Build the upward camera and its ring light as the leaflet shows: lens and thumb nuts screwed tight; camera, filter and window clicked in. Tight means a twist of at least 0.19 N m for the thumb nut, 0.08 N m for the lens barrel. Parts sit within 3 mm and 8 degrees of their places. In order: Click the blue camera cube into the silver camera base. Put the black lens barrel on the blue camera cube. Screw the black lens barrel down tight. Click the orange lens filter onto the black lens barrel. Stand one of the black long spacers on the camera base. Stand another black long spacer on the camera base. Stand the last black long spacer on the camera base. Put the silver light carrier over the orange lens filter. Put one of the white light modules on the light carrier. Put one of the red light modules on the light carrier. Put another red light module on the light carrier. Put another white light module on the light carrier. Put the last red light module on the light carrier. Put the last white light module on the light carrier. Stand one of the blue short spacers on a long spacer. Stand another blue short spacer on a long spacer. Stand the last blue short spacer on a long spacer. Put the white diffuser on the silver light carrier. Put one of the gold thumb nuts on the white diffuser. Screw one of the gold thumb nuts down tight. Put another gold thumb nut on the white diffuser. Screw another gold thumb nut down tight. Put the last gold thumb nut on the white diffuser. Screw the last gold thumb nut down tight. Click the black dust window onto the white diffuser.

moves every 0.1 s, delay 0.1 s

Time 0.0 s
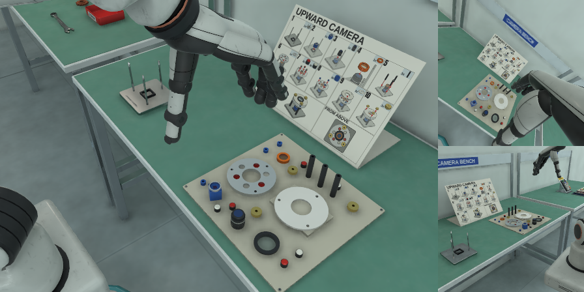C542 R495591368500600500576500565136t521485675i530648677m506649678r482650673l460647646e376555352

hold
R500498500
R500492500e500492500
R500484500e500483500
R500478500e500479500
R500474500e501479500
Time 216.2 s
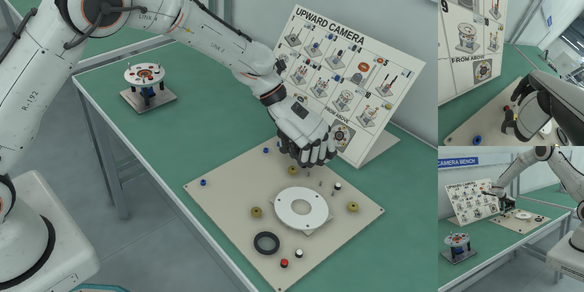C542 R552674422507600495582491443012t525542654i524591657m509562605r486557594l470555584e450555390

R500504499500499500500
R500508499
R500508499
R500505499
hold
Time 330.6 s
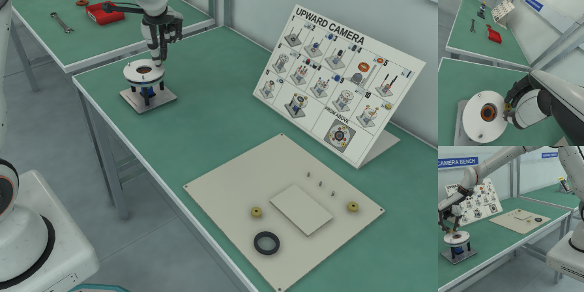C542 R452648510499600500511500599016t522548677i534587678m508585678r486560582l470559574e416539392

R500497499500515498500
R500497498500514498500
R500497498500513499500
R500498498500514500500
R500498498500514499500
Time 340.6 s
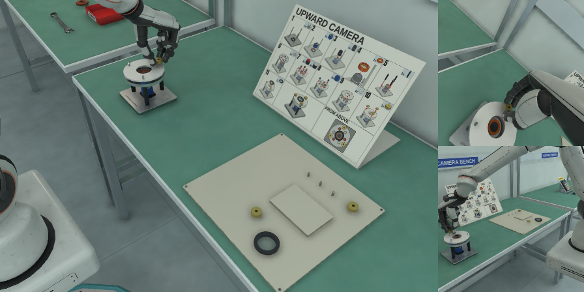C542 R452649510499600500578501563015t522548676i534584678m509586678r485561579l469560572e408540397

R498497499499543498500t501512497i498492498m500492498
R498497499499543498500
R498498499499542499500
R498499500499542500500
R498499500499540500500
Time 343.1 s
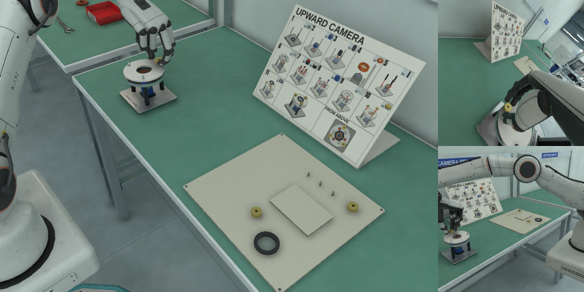C542 R451648511500600499587500451030t522541676i534593678m509592678r486558584l469557576e406563421

R499497497501462500500i500499500r500500504l500500504
R499497498501460500500m500499500r500500503l500500502
R500497498501458500500r500500503l500500502
R502497497501457500500r500500503l501500502
R502497497501456501500r500500503
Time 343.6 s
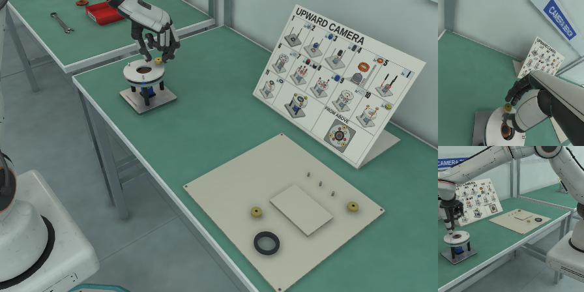C542 R451647510500600498597500523029t521541677i533592678m509592678r486558591l469557582e406544403

R502497498502457501500r500499502l501499501
R502497498502463501500l500499501
R501498498502470501500l500499501
R501498498502476501500
R501498498502480501500l501500501
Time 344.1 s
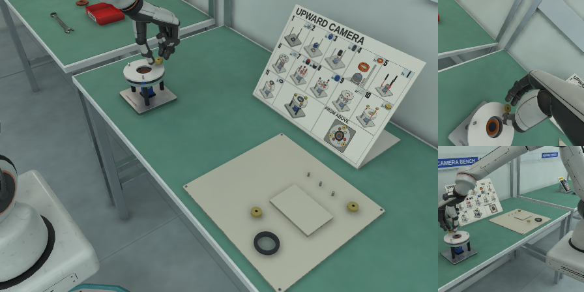C542 R452647510500600498559501580029t521541677i533592678m509591678r486557594l469555584e410538393

R500499498501483501500
R500499498501485501500
R501499498501486501500
R501498499501486501500
R501498499501486501500
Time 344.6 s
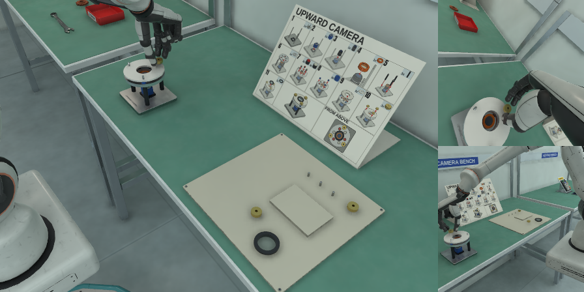C542 R451647510500600499532501595029t521541677i533592678m509591678r486557594l470556585e413538392

R500499499501485501500
R500499498500483501500
R501499499500482500500
R501499499501480501500
R501499498501476501500
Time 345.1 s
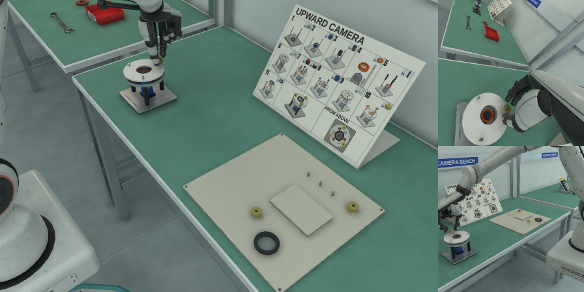C542 R451647510501600499501501600029t521541677i533592678m509591678r486557594l470556585e418540393

R501499498500471501500
R501499498500468502500
R501500498500465502500
R502500498500461502500
R501500499500459502500
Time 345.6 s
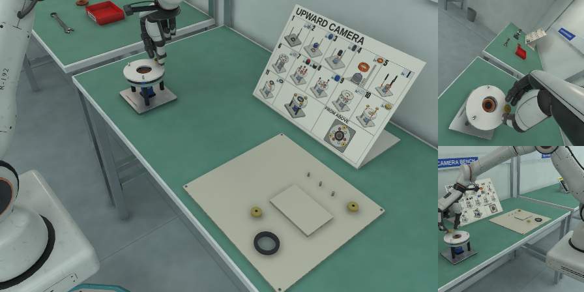C542 R452647510501600500444501583029t521541677i533592678m509591678r486557594l470556585e427550403

R501501499499460501500
R500501499499463501500
R499502499498466502500
R500503498498472501500
R500504498498478501500
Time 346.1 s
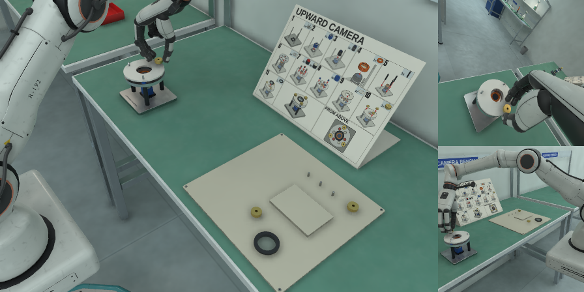C542 R452647511500600501403500526029t521541677i533592678m509591678r486557594l470556585e435573419

R500503498498481501500
R500503498499486500500
hold
hold
hold
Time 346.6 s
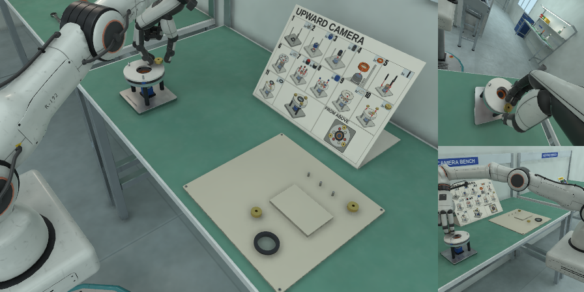C542 R452648511500600500400500502029t521541677i533592678m509591678r486557594l470556585e437586424

R499499498499500500500t500501500
Rt500505500i500496500m500495500
R500499498t500505500
Rt500505500i500495500m500495500
R500499499500501501500t500500499i500495500m500495500
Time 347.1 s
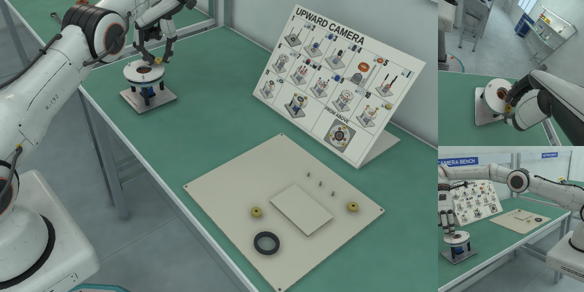C542 R452648511500600499400500502021t521545677i533588678m509587678r486557594l470556585e437588425

R499498499500508500500t500499500i500495500m500499500
R499499498500515500500i500495500
R499497497501518500500t501504499i500500499m499498499l500500499
R501498498501523500500t501511497i499499499m499495498r500500497l500500497
R501497499501528499500t502515496i499498498m499493497r500500496l501500496
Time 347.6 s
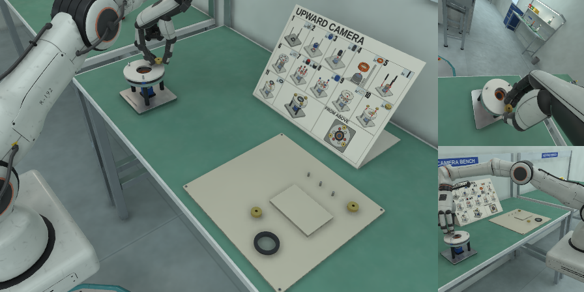C542 R452649511500600498403500525018t521545677i534584678m509585678r486557593l470556584e435572418

R500497498501533499500i499496499r500500496l501501496
R500497498502538499500t501512497r500500496l501501496
R500496498502541499500t501511497r500500496l501501497
R500496498502541499500r500501496l500501497
R499496498502540498500r500501496l500501497
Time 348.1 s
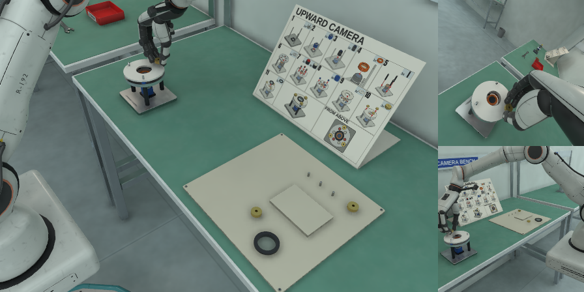C542 R452649510499600497441502581016t521547676i533584678m508585678r486557586l470557578e427550403

R499496499502536498500
R499496499502532498500r499501496l500501497
R499496499501528498500
R500496499501525498500
R500496499501521498500t501511497r500502498l500501499
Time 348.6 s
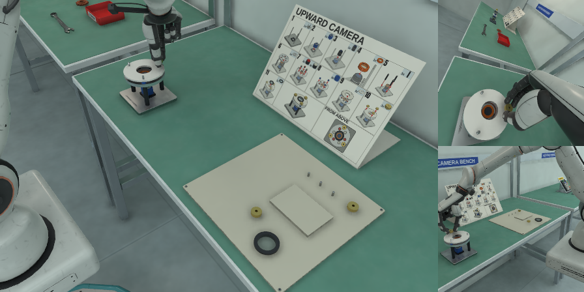C542 R452649510498600498499502600016t521547676i533584678m508585678r486558581l469559573e418540394

R499496498501518498500
R500497499500516498500
R500496499500515499500
R500496499500514499500
R500497499500514499500
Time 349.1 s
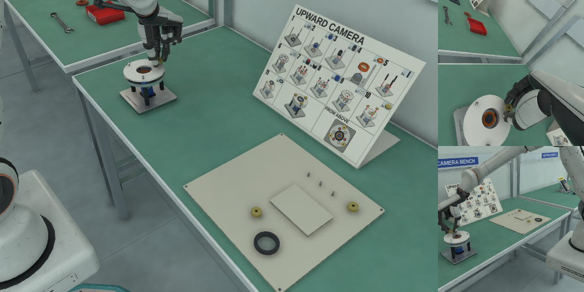C542 R452649510499600499532501595016t521547676i533584678m508585678r486560580l469560573e413538392

R500497499500514499500
R500496499500516499500
R500496499500517498500
R500496499500520498500
R500496499499524499500
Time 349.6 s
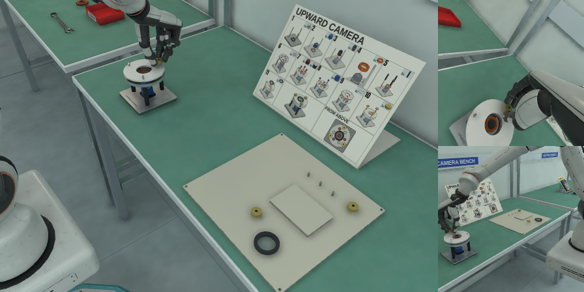C542 R452649510499600499559501581016t521547676i533584678m508585678r486560580l469560573e410538393

R499497499499532499500
R498497499500539499500
R498498499500543498500
R497498499499544498500t500510497i499494498r499501499
R497499499498543499500
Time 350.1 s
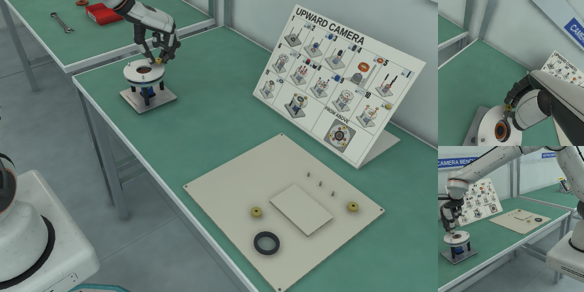C542 R452649510499600501597500525016t521548676i534585678m508585678r486560580l469560573e405546405

R498499499498542500500
R498500499498541500500
R498500499499537500500
R498500499499534500500
R499500499498530501500
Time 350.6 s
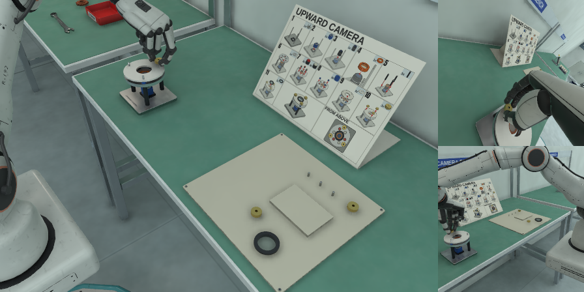C542 R452649511501600501587499450015t521548676i534585678m508586678r485560579l469560573e407567424

R499501499499526501500
R499500498499520501500
R500499497499515501500
R500500497500512501500
R499500497500507501500
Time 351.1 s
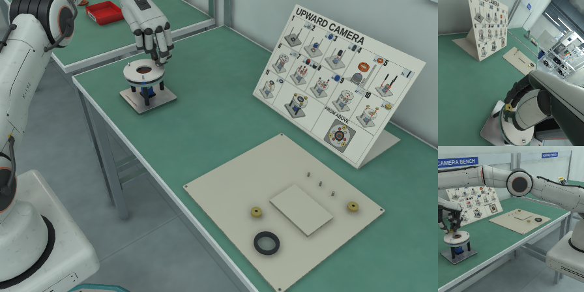C542 R452648512501600499560499420015t520548676i534584678m508586678r485560579l469560573e411590434

hold
hold
R499500497500500501500t502508498m500492497r500501500
Rt501504499i499497499m500496499
R499499497t499500500i500501500m500501500r500500499
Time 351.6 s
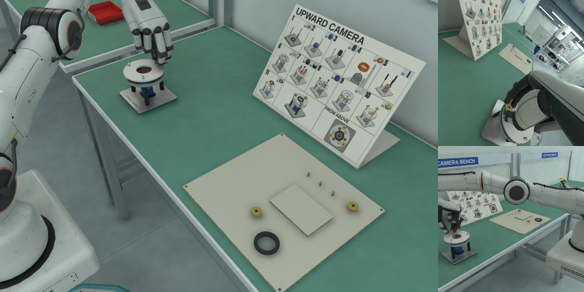C542 R452649511500600499556499417016t521548676i534584678m508585678r485561579l469560573e411592435

R498498498499494501500t499500500r500499500
R498497498500488500500t499499500i500502500m500502500
R498496498501485500500t500498500i500502500m500503500
R498495499501480500500t500497500i500503500m500504500
R498495499500475500500i500503500
